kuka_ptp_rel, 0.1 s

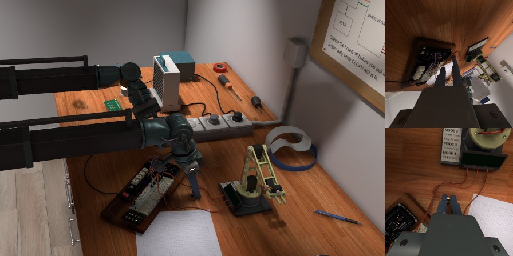R joints -1 230 237 -1 -73 0, 989 -163 764, 30 -1 -96, 0 -100 1, 9. L joints -1 205 205 50 -73 72, 927 -18 845, 28 -74 -61, 91 0 41, 14. Torso joints 503. Camera 584 -1073 1619, 32 78 -54, 94 -32 9

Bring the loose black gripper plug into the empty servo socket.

R: GRIP(6.1)
